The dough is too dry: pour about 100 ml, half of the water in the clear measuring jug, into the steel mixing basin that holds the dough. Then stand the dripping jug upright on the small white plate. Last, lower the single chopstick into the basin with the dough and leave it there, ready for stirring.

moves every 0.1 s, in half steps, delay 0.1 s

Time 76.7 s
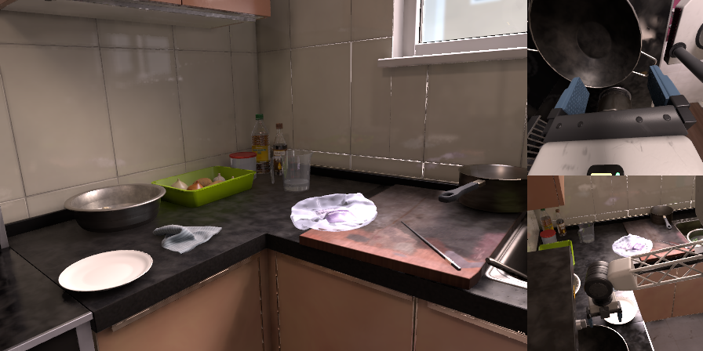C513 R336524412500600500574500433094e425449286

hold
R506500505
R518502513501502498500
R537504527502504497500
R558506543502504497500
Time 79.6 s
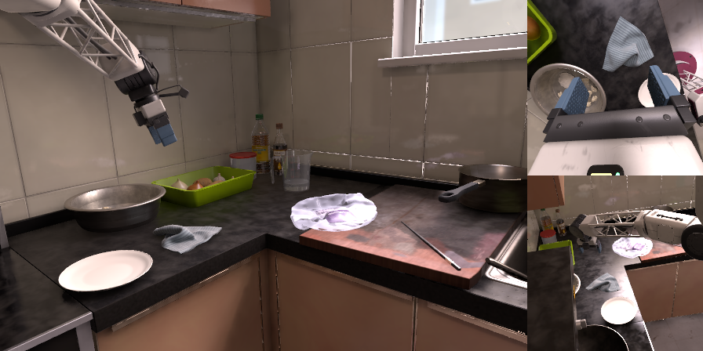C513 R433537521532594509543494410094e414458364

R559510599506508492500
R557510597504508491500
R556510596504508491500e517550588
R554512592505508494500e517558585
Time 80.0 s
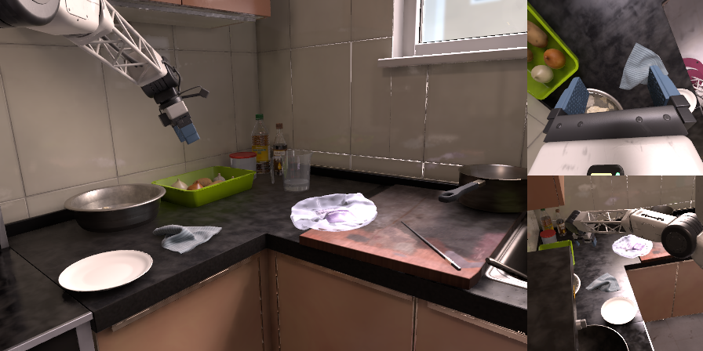C513 R446539541538592509537494407094e417466383

R553510589505508494500e518552583
R552508588506508492500e518546583
R549508589506506492500e518546583
R548508586505506494500
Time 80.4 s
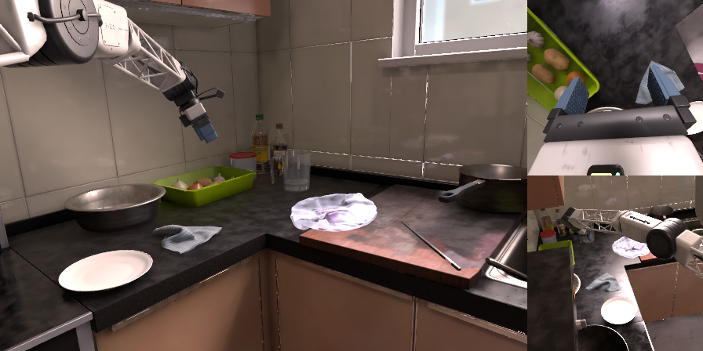C513 R457541560543590510531496405094e421476400

R549510581503508492500
R547510577503508492500
R543508577505506494500
R541506575505506494500
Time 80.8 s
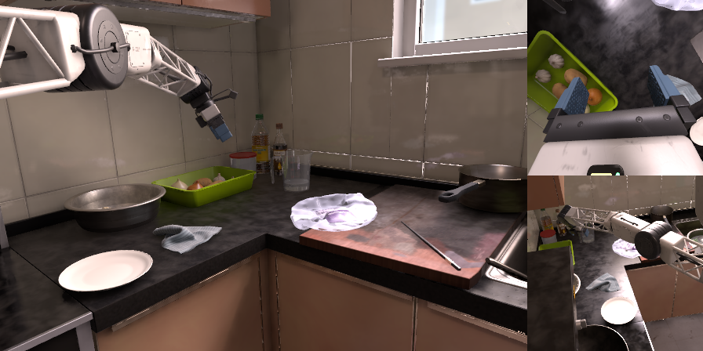C513 R467543576547588509526496403094e425485417

R541508573504506495500e519558569
R539508569504506495500e518560566
R538506566504504495500e517558565
R538506563502504494500e516552562
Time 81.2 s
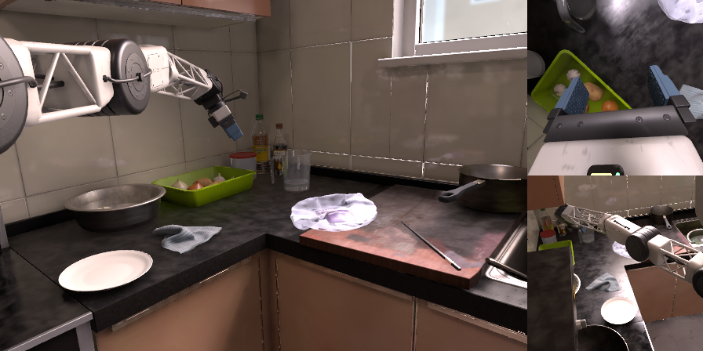C513 R475544591550586509521498402094e429497431

R536508559502504494500e516542559
R534508555504506495500e515536556
R532506554504506495500e515530554
R530506550504504495500e515528551
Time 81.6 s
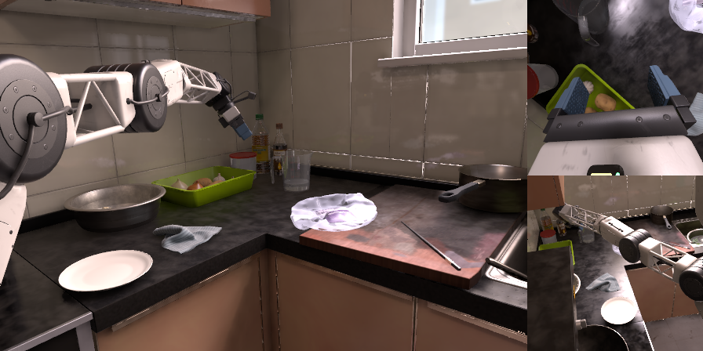C513 R483545602553584508517498401094e433506444

R527508545504502495500e514534545
R526508542502502497500e513536542
R526512542502504497500e514536545
R529528541e515532544
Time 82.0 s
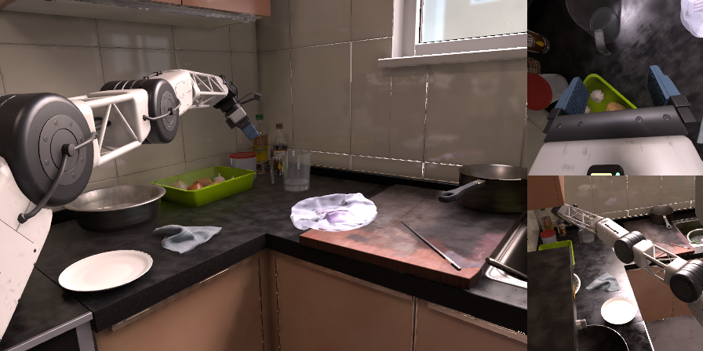C513 R488547612556583508515500401094e436513453

R529554539502502497500e516542539
R524560528e513544527
R515544514e506530515
R506522505e504512505
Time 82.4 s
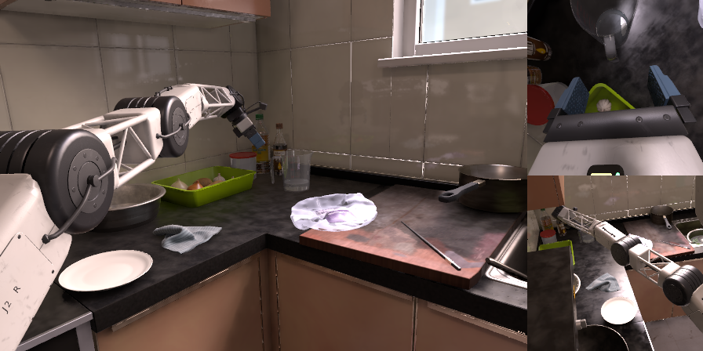C513 R493557617557582508514500401094e439521459

R502510501500500500500e500504503
hold
hold
hold
R503508502500502500460
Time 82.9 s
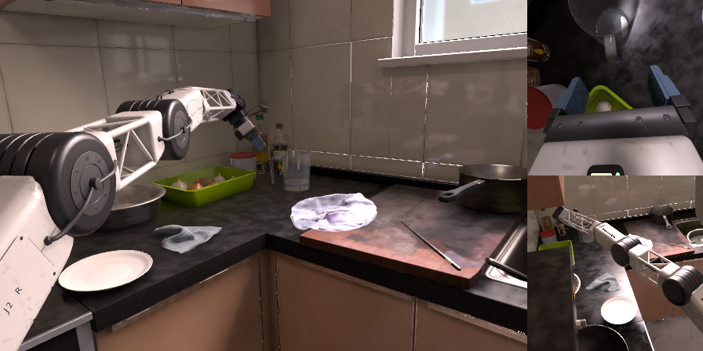C513 R493558618557582508514500401094e439522460

R511520506500502500460
R523536509500502500460e512518514
R529544511500504500500e515522516
R533552509
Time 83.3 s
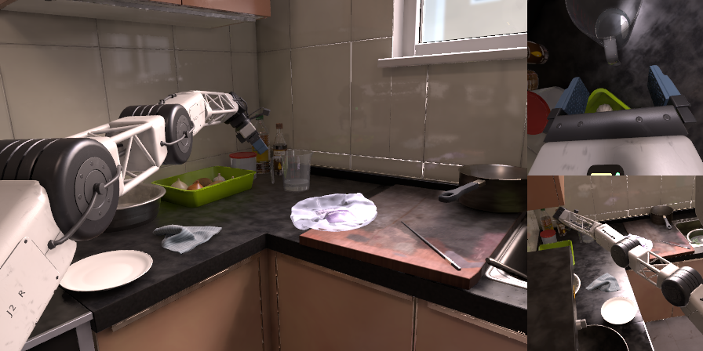C513 R497563619557582507512500401088e441526462

R532550507500502500472
R532544504
R529542504
R526534502
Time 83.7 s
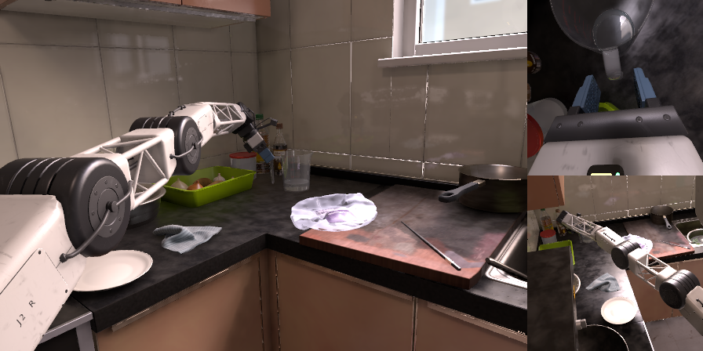C513 R503574620557582506510500401054e444534464

R519524502
R509514502
hold
hold
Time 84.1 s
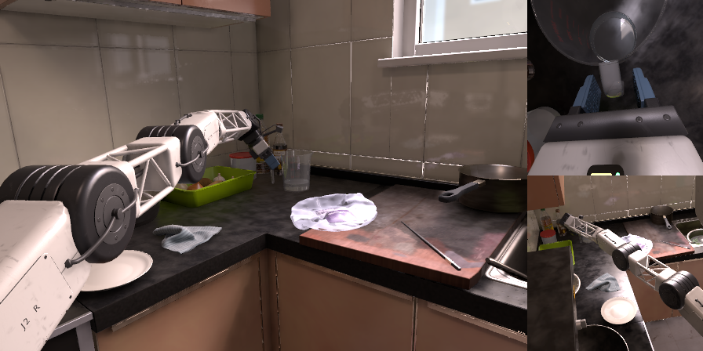C513 R506578621557582506510500401053e446536465

hold
hold
R500500500500500500460
R500500500500500500460
R500500500500500500460
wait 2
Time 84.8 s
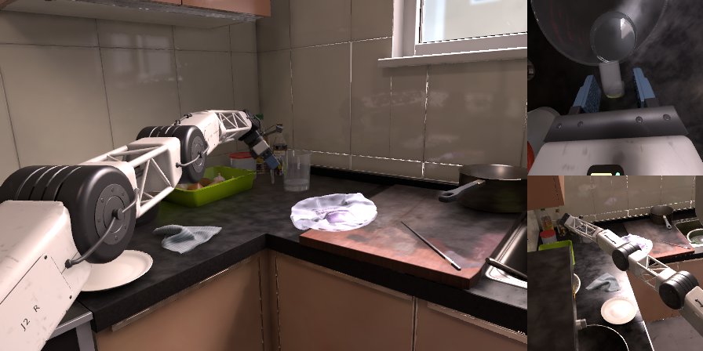C513 R506578621557582506510500401039e446536465

R500500500500500500461
hold
hold
R498494499
R495484496
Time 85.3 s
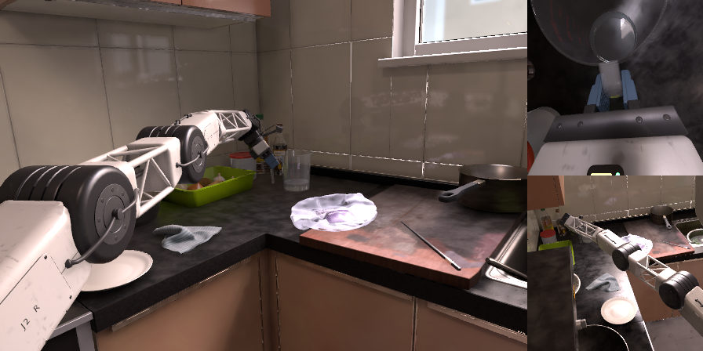C513 R506578621557582506510500401022e446536465

R492466494
R490446490
R485428486
R480410483
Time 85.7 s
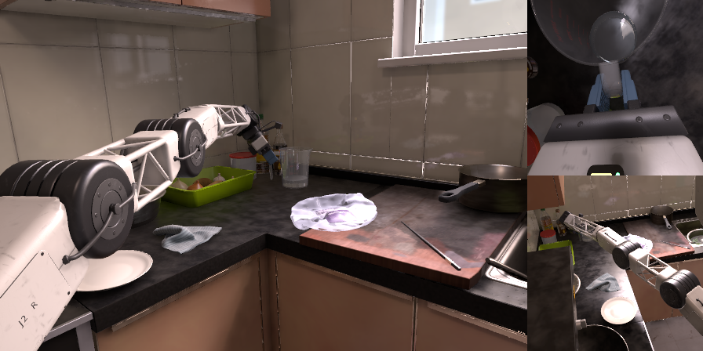C513 R505571619556583506510500401022e445528462

R474406478500496497500e481406471
R468408469500492497500e480370460
R464418458498486499500e476346445
R459436447498480499500e474338434
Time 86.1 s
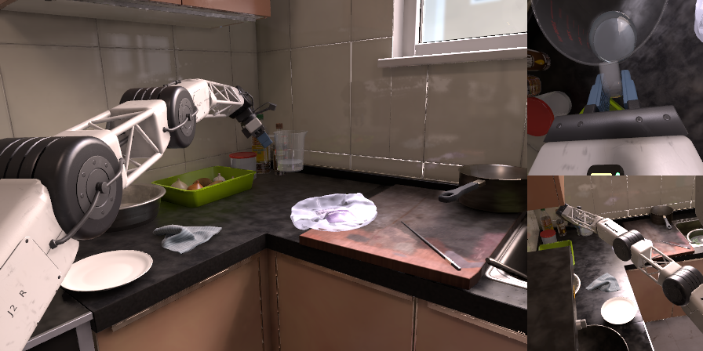C513 R499552614556582508515500401022e441503454

R457454441497474500500e474344428
R455470437496470499500e475356427
R454484434496468499500
R451494431496466499500
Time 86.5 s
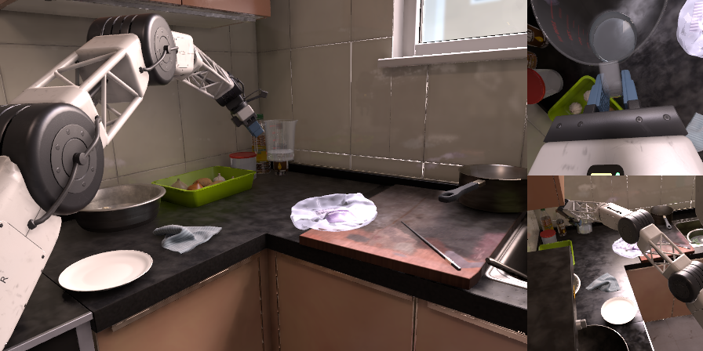C513 R490544601553583517534498406022e436473439

R450492430496464499500
R448494429494462501500
R449494427496462502500
R449494427497464500500
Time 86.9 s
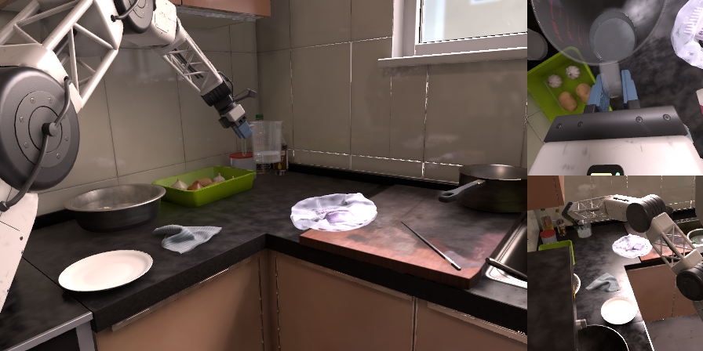C513 R479543586545585528559496419022e432454422

R449496427496464499500
R449494427496464499500
R450494426496462502500
R449494427496462502500
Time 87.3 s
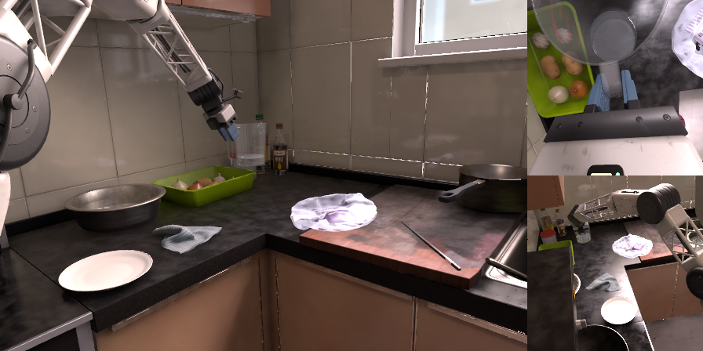C513 R468543571535586537579495438022e428440407

R451494429496464499500
R449494427496464499500
R449496427497462500500
R449494427497462500500
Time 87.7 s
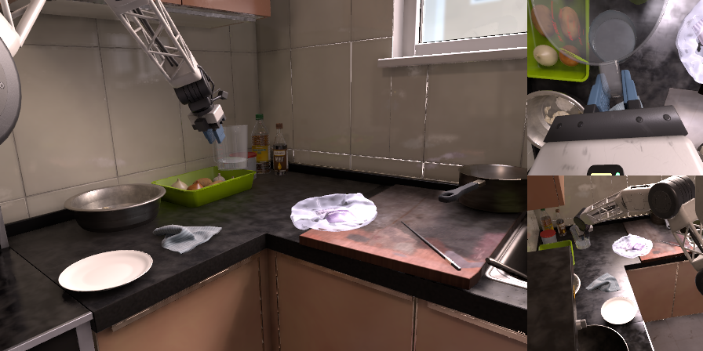C513 R457542556523588542593494463022e425431393

R449494427497462500500
R448494426496462502500
R448496426496462502500
R449494427497464500500
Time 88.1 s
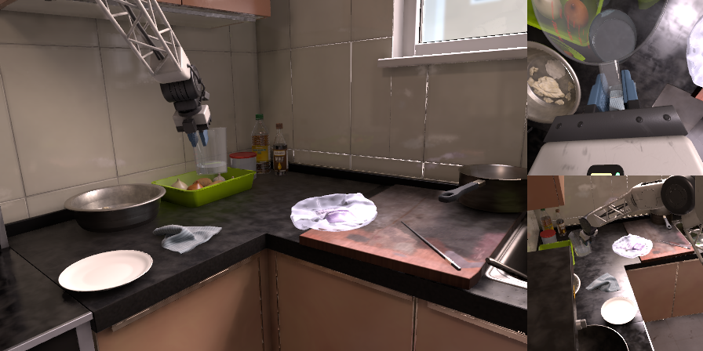C513 R446542540509589544599495491022e422423379

R449494427497464500500
R449494427496462502500
R449494427496462502500
R450494426498462503500
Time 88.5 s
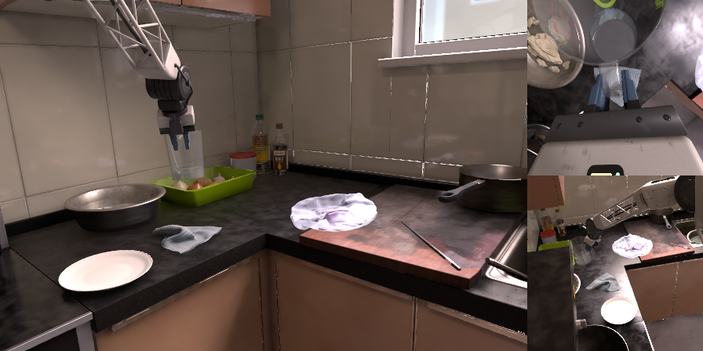C513 R435541524496591542598496518022e420418367

R449496425498462503500
R449496427496464502500
R451494431496466502500
R459494442499470502500
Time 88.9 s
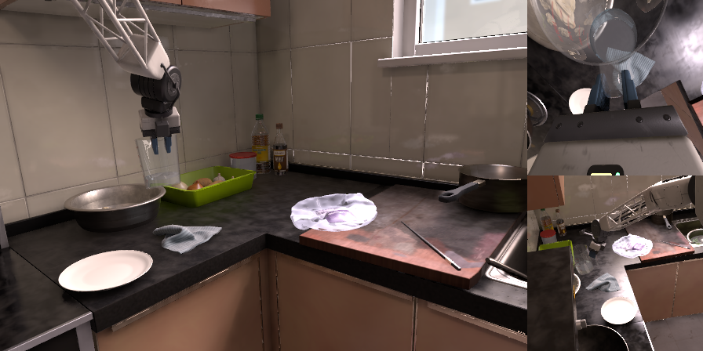C513 R425541508484592536590498544022e418414356

R466494452499474502500
R476496465499482502500
R484494478500488503500
R493498490
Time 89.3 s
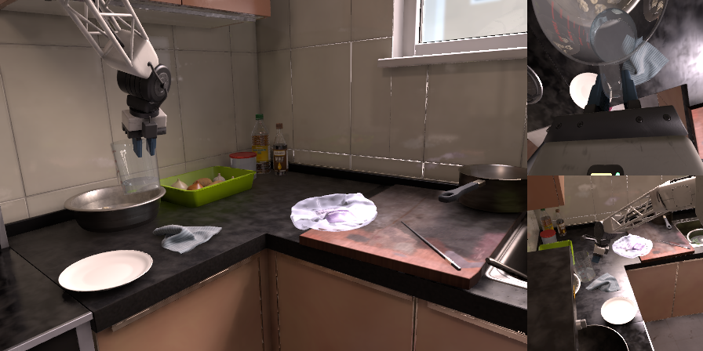C513 R418540499478592531581499558022e417412350

hold
hold
hold
hold
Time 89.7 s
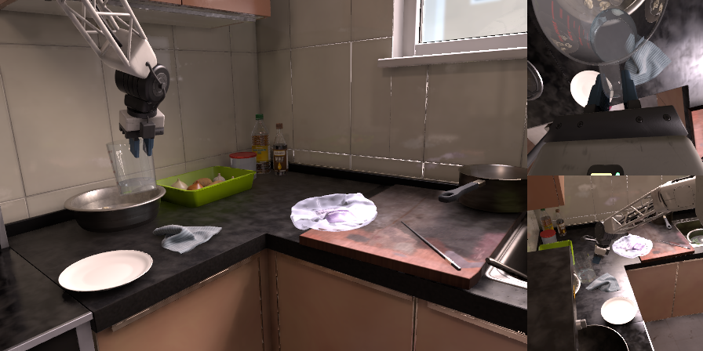C513 R418540498477592531580500560022e417412350

R499494502498500499500
R498488503494500495500
R496482505487500490500
R494480508482500487500
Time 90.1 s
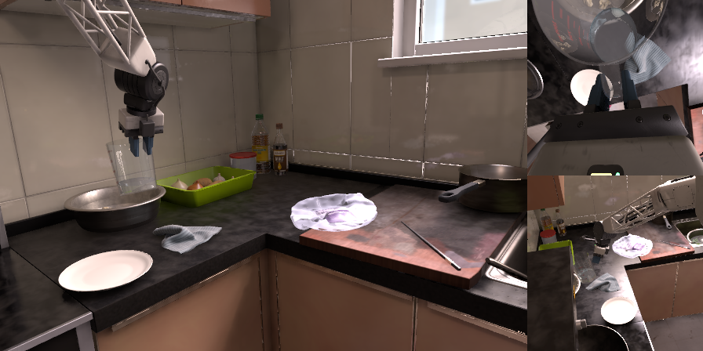C513 R418539498480594527580500560022e416412351

R489476512479498485500
R486476515476498482500
R486478519474500481500
R485480521474502478500
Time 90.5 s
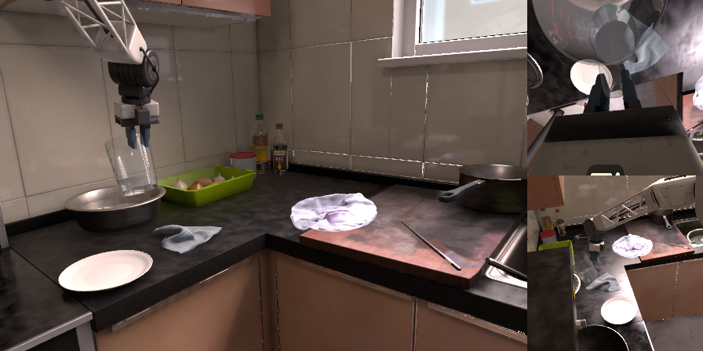C513 R416535500492599509580500560022e414414358

R482484524474500478500
R480488527473500480500
R479494529473500480500
R475498531473500480500
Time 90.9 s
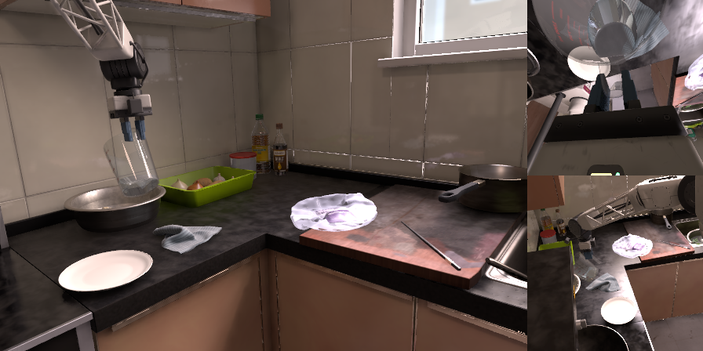C513 R412532505509599489580500560022e410418370

R475504531474500481500
R477508531476500482500
R479510529476500482500
R480512527478500483500
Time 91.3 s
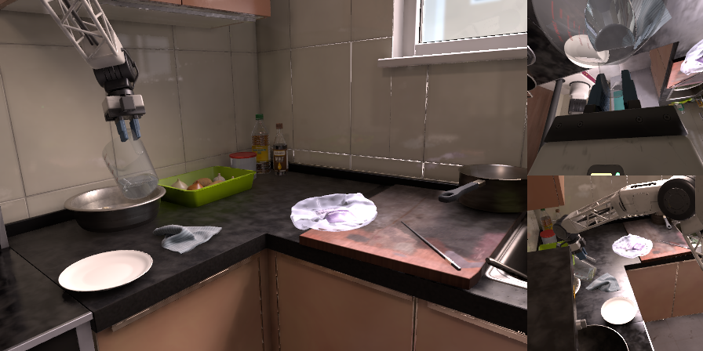C513 R407533511523593470580500560022e406425385

R479512525481500486500
R483512522482500487500
R486510519484500488500
R487510518486500489500
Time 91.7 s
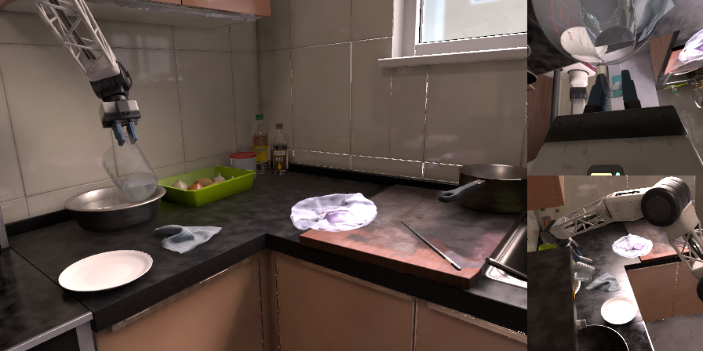C513 R404536516532584457580500560022e402432396

R488508513487500490500
R490506513490500493500
R494504508494500495500
R496502505495500496500
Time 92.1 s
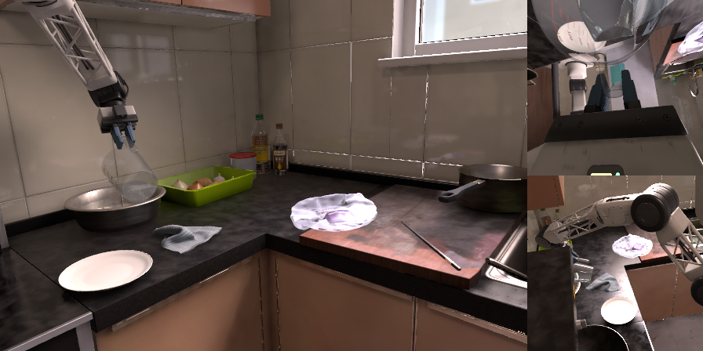C513 R401537519537578450580500560022e400436402

hold
R500500503498500499500
R500498503498500499500
hold
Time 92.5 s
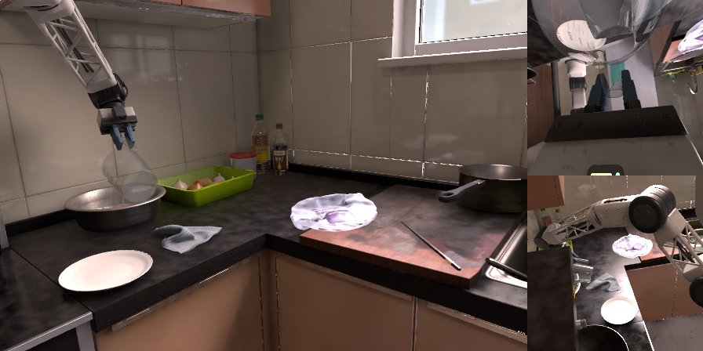C513 R401538519538577449580500560022e400437403

hold
hold
hold
hold
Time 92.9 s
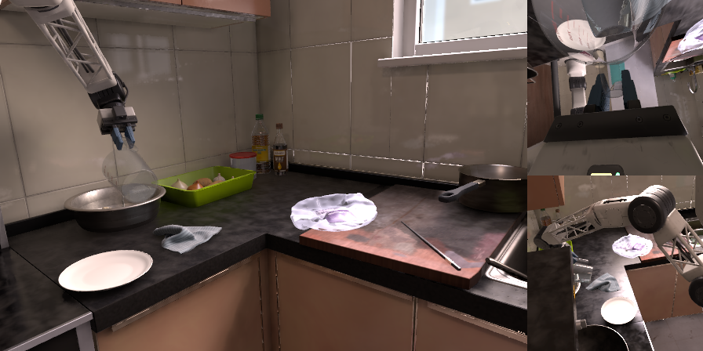C513 R401538520539577448580500560022e400437403

hold
hold
hold
hold
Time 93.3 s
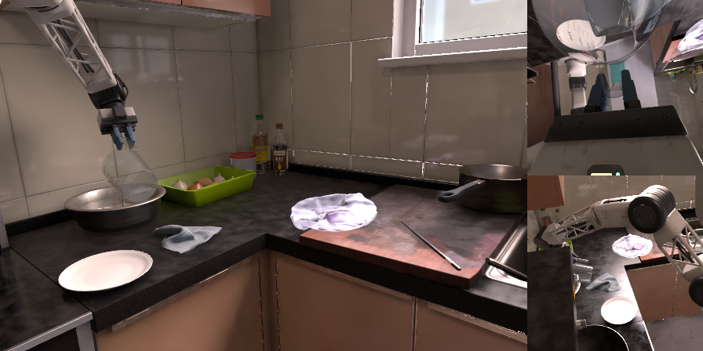C513 R401538520539577448580500560022e400437403

hold
hold
hold
hold
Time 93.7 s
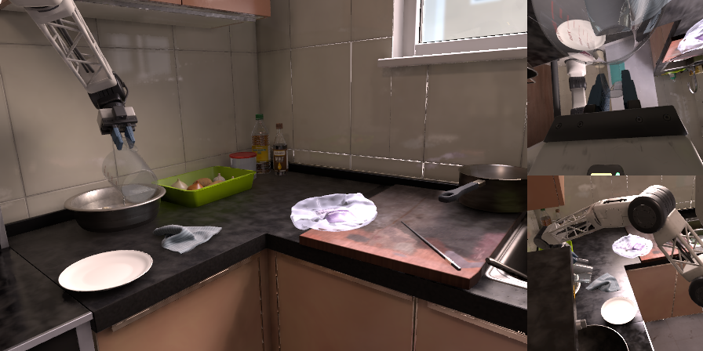C513 R401538520539577448580500560022e400437403

R504496495503500502500
R507494490506500505500
R512488484513500510500
R515488479518500513500
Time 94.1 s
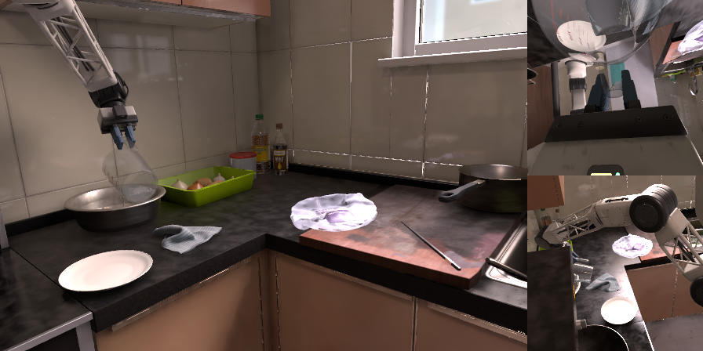C513 R402537518537579451580500560022e401434399

R518482476521500515500
R516482475521500515500
R519482474522500517500
R519486474522500517500
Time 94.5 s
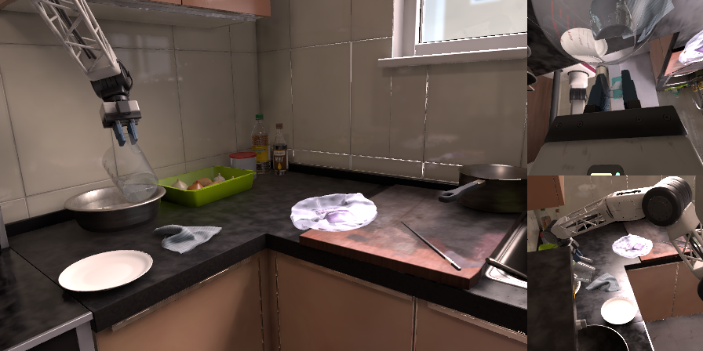C513 R406534513527590465580500560022e405426386

R519488474522500517500
R517490473522500517500
R518494469524500518500
R517498460524500518500
